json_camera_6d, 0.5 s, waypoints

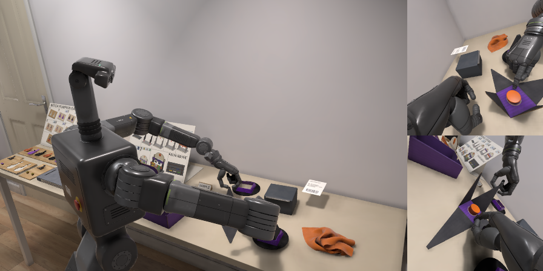R 165 375 1343, 4 87 50, -24 -48 85, 0, tips 33 78 95, 28 105 123, 6 40 64, -10 37 59, -22 38 55. L 118 238 1486, 5 99 14, -100 4 7, 4, tips 18 -33 106, 18 -61 108, 6 -44 74, -10 -40 66, -21 -39 59. Base. Camera 867, -7 -92 -38
{"right": {"position": [0.165, 0.375, 1.343], "rotation": [-0.971, 0.151, -0.185, -0.236, -0.477, 0.847], "gripper": 0.000, "thumb": [0.033, 0.078, 0.095], "index": [0.028, 0.105, 0.123], "middle": [0.006, 0.040, 0.064], "ring": [-0.010, 0.037, 0.059], "little": [-0.022, 0.038, 0.055]}, "left": {"position": [0.118, 0.238, 1.486], "rotation": [-0.066, 0.140, -0.988, -0.996, 0.043, 0.073], "gripper": 0.004, "thumb": [0.018, -0.033, 0.106], "index": [0.018, -0.061, 0.108], "middle": [0.006, -0.044, 0.074], "ring": [-0.010, -0.040, 0.066], "little": [-0.021, -0.039, 0.059]}, "base": [0.000, 0.000, 0.000]}

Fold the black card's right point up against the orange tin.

{"right": {"position": [0.162, 0.351, 1.332], "rotation": [-0.970, 0.155, -0.186, -0.238, -0.465, 0.853], "gripper": 0.000, "thumb": [0.032, 0.079, 0.095], "index": [0.029, 0.109, 0.121], "middle": [0.006, 0.040, 0.064], "ring": [-0.010, 0.037, 0.059], "little": [-0.022, 0.038, 0.054]}, "left": {"position": [0.117, 0.237, 1.486], "rotation": [-0.066, 0.142, -0.988, -0.996, 0.044, 0.073], "gripper": 0.004, "thumb": [0.018, -0.033, 0.106], "index": [0.018, -0.060, 0.108], "middle": [0.006, -0.043, 0.074], "ring": [-0.010, -0.040, 0.066], "little": [-0.021, -0.039, 0.059]}, "base": [0.000, 0.000, 0.000]}
